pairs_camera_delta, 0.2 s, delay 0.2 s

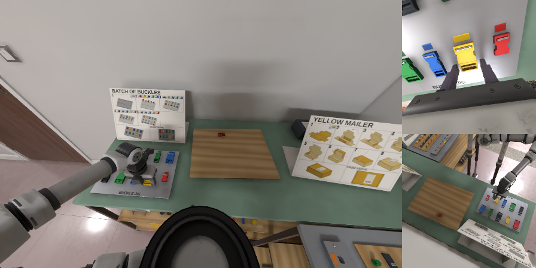R -244 222 616, 0 70 72, 100 6 -5, 49. Base. Camera 626, 0 -69 -73

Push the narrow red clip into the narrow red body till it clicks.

position x=+4 y=-17 z=-12 rotation rx=+0.0 ry=+0.5 rz=+0.5
